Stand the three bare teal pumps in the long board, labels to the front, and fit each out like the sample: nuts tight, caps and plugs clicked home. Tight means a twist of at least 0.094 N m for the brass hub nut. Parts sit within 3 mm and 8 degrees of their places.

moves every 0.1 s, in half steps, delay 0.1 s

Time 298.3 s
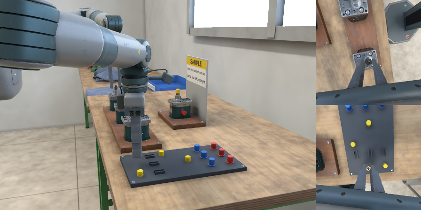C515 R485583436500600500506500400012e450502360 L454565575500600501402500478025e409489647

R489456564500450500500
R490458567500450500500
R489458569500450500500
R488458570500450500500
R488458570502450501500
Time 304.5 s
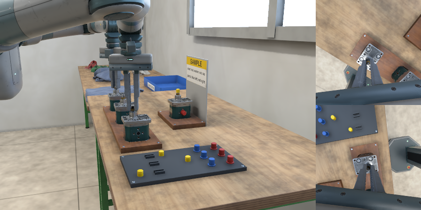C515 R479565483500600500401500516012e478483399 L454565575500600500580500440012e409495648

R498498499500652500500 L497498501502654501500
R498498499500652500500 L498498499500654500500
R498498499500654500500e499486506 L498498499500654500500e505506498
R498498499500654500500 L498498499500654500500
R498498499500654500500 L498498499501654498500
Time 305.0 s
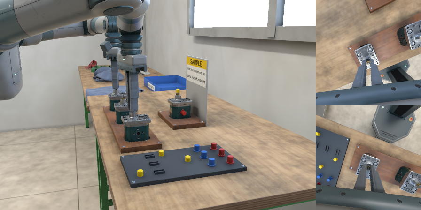C515 R479565483500600499463501593012e478481400 L453565575499600500488500401012e410497648

R498498499502654501500e498486504 L498498499501646498500e501506498
R498498499502654501500 L498498499501608498500
R498498499500654500500
R498498499500654500500e498488504 L498498499500526500500
R498498499500646500500
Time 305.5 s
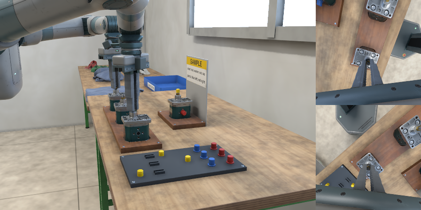C515 R479565483500600500562501579012e478478401 L453565575500600500423500437012e410498648

R498498499500606500500
R498498499500562500500
hold
hold
hold
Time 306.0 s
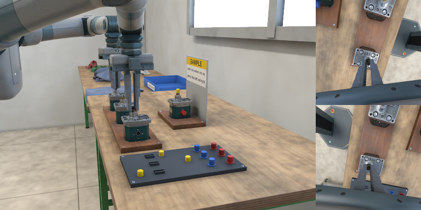C515 R479565483499600500595501533012e477476401 L453565575500600500421500438012e410498647

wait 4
L499498497
hold
hold
R498498499501456498510e501500503 L499498497501456498510
R498498499501410498500 L499498497501412498500
R498498499501374498500 L498498499501374498500
R498498499500358500500e504516500 L498498499500358500500e500494500
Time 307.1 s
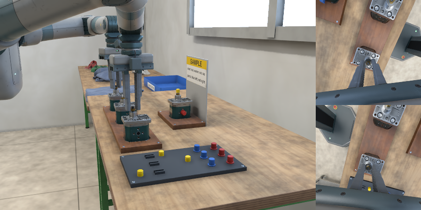C515 R479565483500600500588500548022e477476401 L454565575500600501433500426022e410498647

R498498499500354500500 L497498501500354500500
R497498501500352500500 L498498499500352500500
R498498499500352500500e504514500 L498498499500352500500e499492497
R498500499500352500500 L498498499500352500500
R498498499500352500500 L498498499500352500500
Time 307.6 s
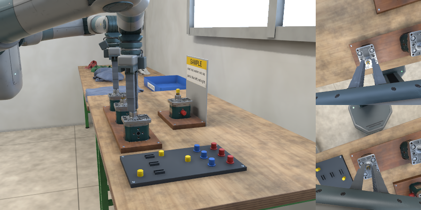C515 R479565483500600500509500600022e478480400 L454565575500600501524501403022e410496647

R498498499500352500500e504514500 L498498499500350500500e497494501
R498498499500352500500 L498498499500350500500
R498498499500352500500 L498498499500350500500
R497498501501350498500e502512501 L496498498500352500500e499492502
R497498501501350498500 L498498499501352498500
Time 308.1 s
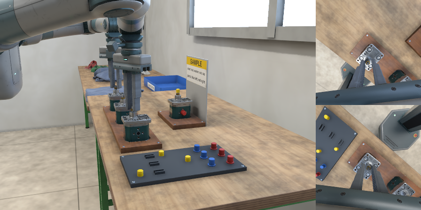C515 R479565483500600500421500561022e478482400 L454565575499600500595501469022e410495647

R497498501501350498500 L497498501501352498500
R498498499500352500500e502512501 L497500501501352498500e499492502
R498498499500352500500 L498500499500352500500
R498498499500352500500 L498498499500352500500
R498498499501352498500e502512501 L498498499500352500500
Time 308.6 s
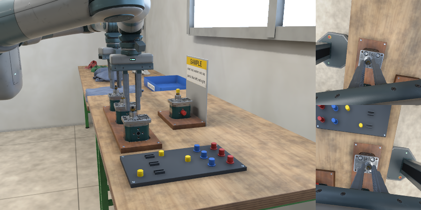C515 R479565483500600500406500465022e479484399 L454565575500600500577500563022e410493647

R498498499501352498500 L498498499500352500500
R498498499501352498500 L498498499500352500500e501492498
R498498499500352500500 L498498499501352498500
R498498499500352500500e504510502 L498498499501350498500e498486499
R498498499500352500500 L496498498501350498500
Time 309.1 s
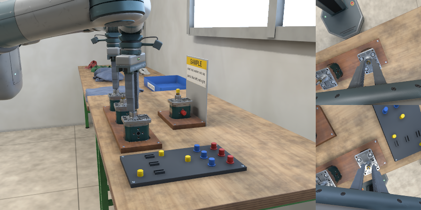C515 R479565483500600500479500402022e479487399 L454565575500600500488500599022e409492647

R498498499501352498500 L498498499500352500500
R498498499501358498500e502510501 L498498499500360500500
R498498499501396498500 L498498499500396500500
R498498499500440500500
R497498501500474500500 L497498501500474500500
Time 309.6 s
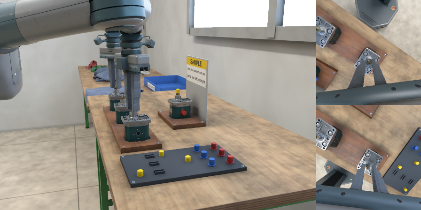C515 R479565483500600500567500426022e479488399 L454565575500600500412500548022e409490647

hold
hold
hold
R498498499500546500478 L496498498500546500478e504502497
R498500499500590500500 L496500498500590500500
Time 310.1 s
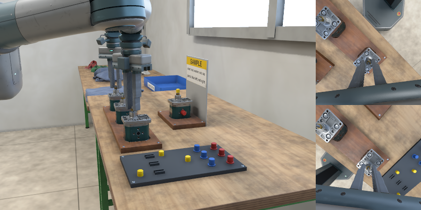C515 R479565483500600500575500434022e479489399 L454565575500600500407500537022e409490647

R498500499500628500500 L499500497500628500500
R498500499500642500500e499492502 L499500497500642500500e502508501
R498500499500646500500 L498500499500646500500
R498500499500648500500 L498500499500648500500
R498500499500648500500e500488504 L498500499500648500500e502510501
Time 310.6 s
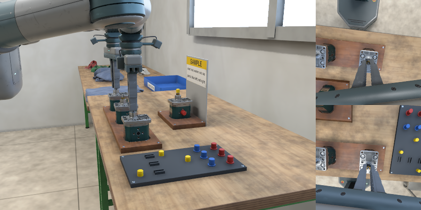C515 R479565483500600500510500401012e479487399 L454565575500600500458500591012e409491647

R498500499500648500500 L498500499500648500500
R497500501500648500500 L498500499500648500500
R497500501500648500500e500490504 L498500499500648500500e502508501
R497500501500648500500 L498500499500648500500
R497500501500648500500 L498500499500648500500
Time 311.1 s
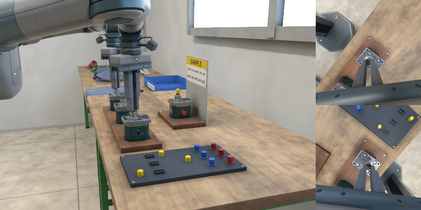C515 R479565483500600500422500438012e479485399 L454565575500600500554500584012e410493647

R497500501500648500500e500488504 L498500499499650502500
R497500501500648500500 L498500499499650502500
R497500501500650500500 L498500499499650502500e503506499
R499500502500650500500 L498500499500648500500
R500500500502648501500e498488504 L498500499500648500500
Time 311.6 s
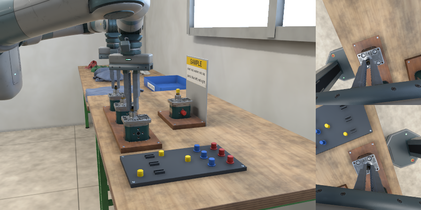C515 R479565483500600499406501533012e478483400 L454565575500600500600500499012e410495647

R500500500502648501500 L498500499500648500500
R500500500500648500500 L498500499500648500500
R500500500500648500500 L498500499500648500500e503508499
R500500500500648500500e499486506 L498500499500648500500
R500500500501650498500 L498500499500650500500
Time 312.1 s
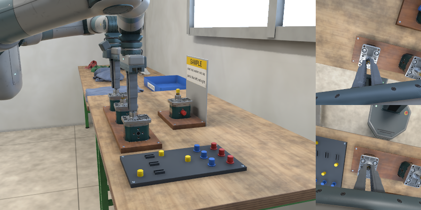C515 R479565483499600500487500599012e478480400 L454565575500600500544500410012e410496647

R500500500500650500500 L498500499500650500500
R500500500500650500500 L498500499500650500500
R500500500500648500500e497486505 L498500499500648500500e504508500
R500500500500640500500 L498500499500640500500
R499500497500604500500 L498500499500604500500
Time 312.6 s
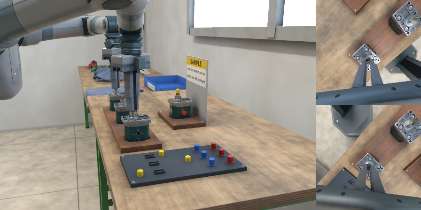C515 R479565483499600500571501571012e478478401 L454565575500600500456500410012e410498647

hold
hold
hold
hold
hold
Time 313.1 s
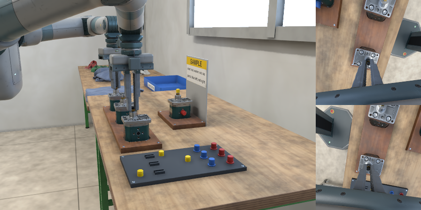C515 R479565483499600500595500533012e477476401 L454565575500600500421500438012e410498647

R499500497498456499510 L498500499500456500510
R499500497498410499500e505508503 L498500499500410500500e502494496
R498498499500372500500 L498498499500374500500
R498498499500358500500 L498496499500358500500
R496498500500354500500e504514500 L496498498500354500500
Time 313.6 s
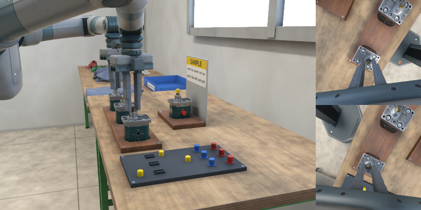C515 R479565483500600500577500563022e477477401 L454565575500600500447500415022e410497647

R497498501501352498500 L498498499500352500500
R498498499500352500500 L498498499500352500500e501490498
R498498499500352500500 L498498499500352500500
R498498499500352500500e504514497 L498498499500352500500
R498498499500352500500 L498498499500352500500
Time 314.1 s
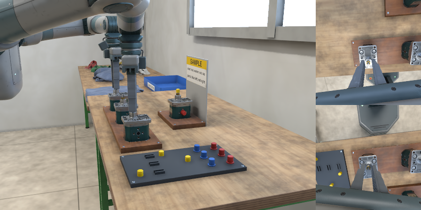C515 R479565483500600500489500599022e478480400 L454565575500600500543500410022e410496647

R498500499501352498500 L498498499500352500500
R497500501501352498500e503512499 L498498499500352500500e501494498
R496498500500350500500 L498500499500352500500
R496498498500350500500 L498498499500350500500
R496498498500350500500e504512502 L498498499500350500500e498492499
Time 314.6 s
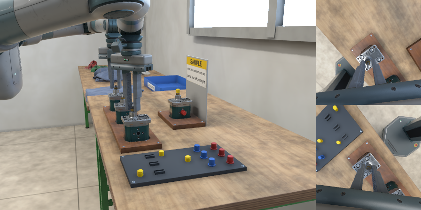C515 R479565483500600500410500544022e478483400 L454565575499600500599501488022e410495647

R498500499500352500500 L498498499500350500500
R498498499501352498500 L498498499500352500500
R498498499501352498500e502512501 L498498499500352500500e501492498
R498498499501352498500 L498498499500352500500
R497498501501352498500 L498498499501352498500
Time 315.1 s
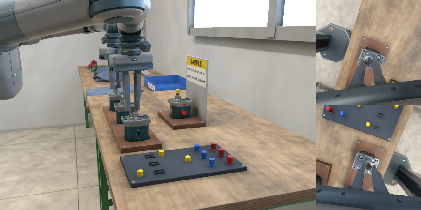C515 R479565483500600500415500447022e479485399 L454565575500600499563501577022e409493647

R497500501500352500500e504512502 L496498498501352498500e501492498
R498500499500352500500 L498498499500352500500
R498498499500352500500 L498498499500352500500
R498498499501352498500e502510501 L498500499500352500500e501488498
R498498499501352498500 L497500501500352500500
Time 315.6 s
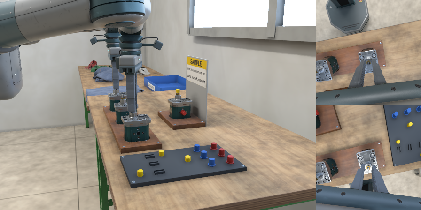C515 R479565483500600500499500400022e479487399 L454565575500600500469501595022e409492647

R496498498500358500500 L498498499500358500500
R496498498500396500500 L498498499500396500500
R497498501500440500500 L498498499500440500500
hold
R498498499500492500500
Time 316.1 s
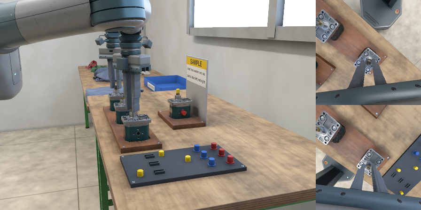C515 R479565483500600500573500432022e479489399 L454565575501600500409501541022e409490647

hold
hold
hold
R498500499500544500478e500494500 L497498501500544500478
R497500501500590500500 L497498501500588500500
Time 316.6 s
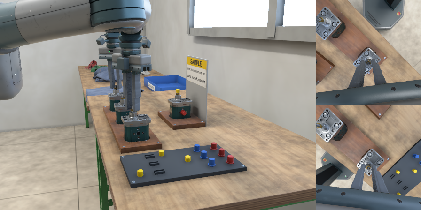C515 R479565483500600500575500434021e479489399 L454565575500600500408501539022e409490647

R497500501500626500500 L498498499500626500500e503506499
R497500501500642500500 L498498499500640500500
R498500499500646500500e500490504 L498498499500646500500
R498500499500648500500 L498498499500648500500
R498500499500648500500 L498498499500648500500
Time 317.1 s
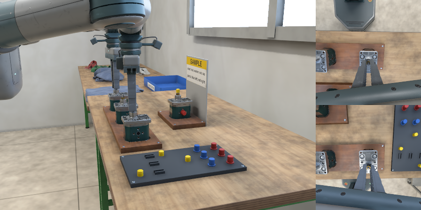C515 R479565483500600500500500400012e479488399 L454565575500600500467500594012e409491647

R498500499500648500500e500488504 L498498499500648500500e499508502
R498500499500648500500 L498498499500648500500
R498500499500648500500 L498498499498648499500
R499500497499648502500 L498498499500648500500e502508501
R497500496499648502500 L498498499500648500500
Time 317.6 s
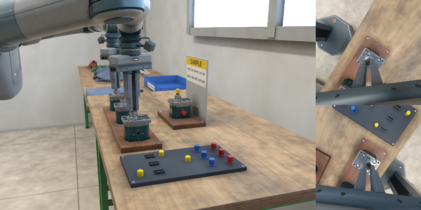C515 R479565483500600501416501446012e479485399 L454565575500600500562500579012e410493647

R497500496499648502500e500486509 L498498499500650500500
R497500496499648502500 L498498499500650500500
R496500498499648502500 L498498499500648500500e503508499
R496500498499648502500 L496498498500648500500
R495500497499648502500 L496498498500648500500
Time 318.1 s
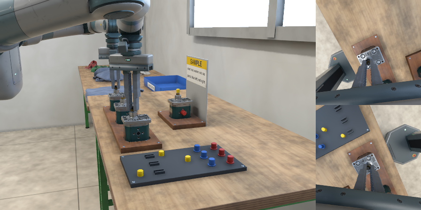C515 R479565483500600500409500542012e478483399 L454565575500600500599500490012e410495647

R495500497499650502500e499488506 L496500498500648500500e504506500
R495500497500650500500 L498500499500648500500
R495500497500648500500 L498500499500648500500
R495500497500648500500e500490504 L498500499500648500500
R494500499501648503500 L498500499500648500500
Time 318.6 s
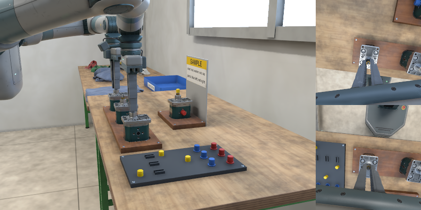C515 R479565483501600500487500599012e478480400 L454565575500600500545500410012e410496647

R494500499501648503500e499486506 L498500499500648500500e502504496
R494500499502648501500 L498500499500648500500
R496500500502648501500 L498500499500650500500
R496500500500642500500 L498500499500642500500
R496500500500604500500 L498500499500604500500
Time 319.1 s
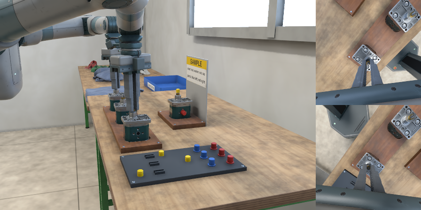C515 R479565483500600500577500564012e477478401 L454566575500600500448500414012e410497647

R496500500500560500500 L498500499500560500500
hold
hold
hold
hold
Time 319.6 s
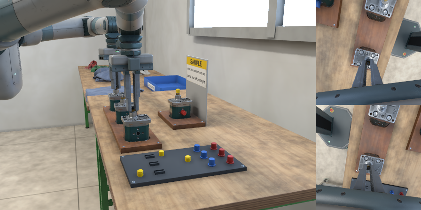C515 R479565483500600500594500533012e477477401 L454566575500600500422500438012e410499647

R497500501500454500510e501500503 L498498499501456498510e503492499
R497500501500410500500 L498498499501410498500
R497500501500372500500 L498498499500374500500
R497498501500358500500 L497498501500358500500e500492500
R498498499500354500500 L498498499500354500500
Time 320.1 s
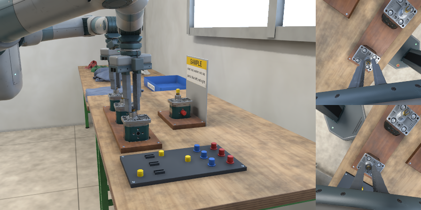C515 R479566483500600500563500578022e478478401 L454566575500600500465500406022e410498647

R498498499500352500500e504512502 L498498499500352500500
R496498498500352500500 L496498498500352500500
R498498499500352500500 L496498498500352500500e500492500
R497498501500352500500 L496498498500352500500
R497498501500352500500e504516500 L498498499500352500500
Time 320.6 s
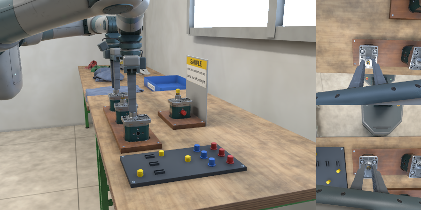C515 R479566483500600500478500598022e478480400 L454566575500600500552501415022e410496647

R498500499500352500500 L498498499500352500500
R498498499500352500500e503510499 L498498499500352500500
R498498499500350500500 L497500501500352500500
R498498499501350498500 L497498501500350500500e497490501
R498498499501352498500 L497498501500350500500
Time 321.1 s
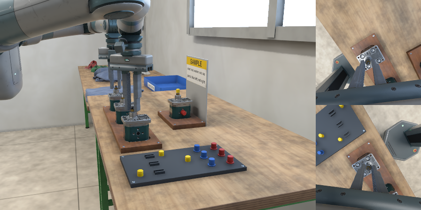C515 R479566483500600500406500534022e478483400 L454566574499600500600501498022e410495647

R497498501501352498500e503510504 L498498499501352498500
R498498499500352500500 L499498497501352498500
R498498499500352500500 L498498499501352498500
R498500499500352500500e502512501 L498498499500352500500e503492499
R498500499501352498500 L498500499500352500500
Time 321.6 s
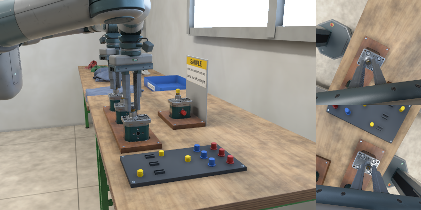C515 R479565483500600500421500439022e479485399 L454566575500600500555500584022e410493647

R498500499501352498500 L498498499500352500500
R498498499501350498500e502510501 L498498499500352500500
R498498499501350498500 L498498499500352500500
R497498501500352500500 L498498499500350500500e501490498
R497498501500352500500 L498500499500350500500
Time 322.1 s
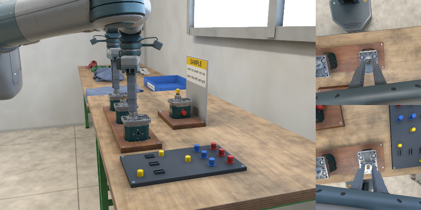C515 R479566483500600500510500401022e479487399 L454566575500600500459500591022e409492647

R498498499500360500500e503510504 L498498499501358498500
R498498499500396500500 L498498499501396498500
R498498499
R498498499500474500500 L497498501500476500500
hold
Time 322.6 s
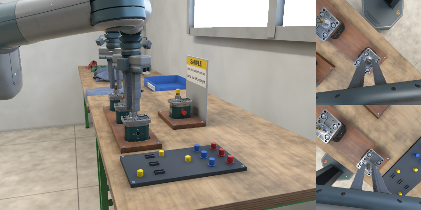C515 R479566483500600500574500433022e479489399 L454566574501600500408501539022e409490647

hold
hold
R497498501501546498478 L498498499500544500478
R497498501501590498500 L498498499500590500500e504504497
R498498499500628500500 L498498499500626500500
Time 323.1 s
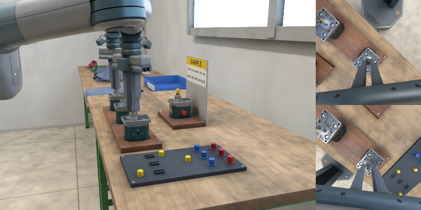C515 R479566483500600500569500428013e479489399 L454566575500600500411500546012e409491647

R498498499500642500500e500490504 L498498499500642500500
R496498498500646500500 L498498499500646500500
R496498498500648500500 L498500499500648500500e503508499
R496498498500648500500 L498500499500648500500
R498498499500648500500e500488504 L496500498500648500500
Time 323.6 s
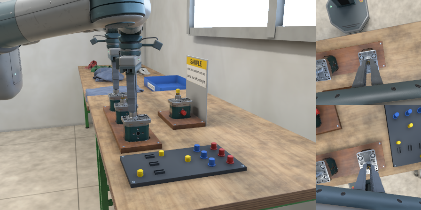C515 R479566483500600500481500402012e479487399 L454566575500600500486500599012e409492647

R498498499500648500500 L496500498500648500500
R498498499500648500500 L496500498498648499500
R498498499500650500500e500488504 L496500498500650500500e502508501
R498498499500650500500 L498500499500650500500
R498498499500648500500 L498500499500650500500
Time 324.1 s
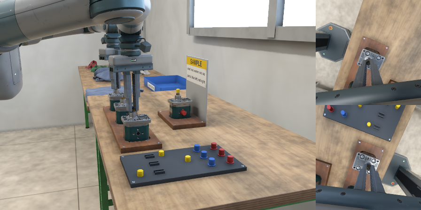C515 R479566483500600500407500464012e479485399 L454566575500600500576500565012e409494647

R498498499500648500500e500488504 L498500499499648502500
R498500499500648500500 L498500499499648502500
R498500499500648500500 L498500499500648500500e503506499
R496500498500650500500 L498500499500648500500
R496500498500650500500e499486506 L498500499500648500500
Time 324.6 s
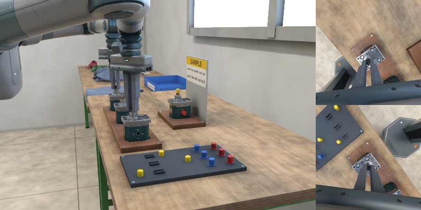C515 R479566483500600500419500559012e478483400 L454566575500600500595500470012e410496647

R496500498500650500500 L498500499500648500500
R496500498500648500500 L498500499500650500500e504504497
R496500498500648500500 L498500499500650500500
R496500498500648500500e499486506 L498500499500648500500
R498500499500648500500 L498500499500648500500
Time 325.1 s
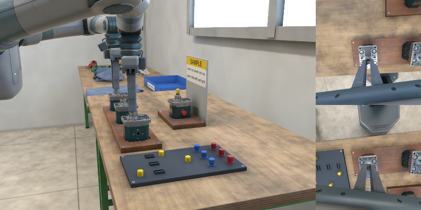C515 R479566483500600500507500600012e478480400 L454566575500600500525500403012e410496647

R498500499500648500500 L498500499500648500500
R498500499500648500500 L498500499500648500500e503510499
R498500499500642500500 L498500499500642500500
R498500499500604500500 L498500499500604500500
R496500498500562500500 L498500499500562500500
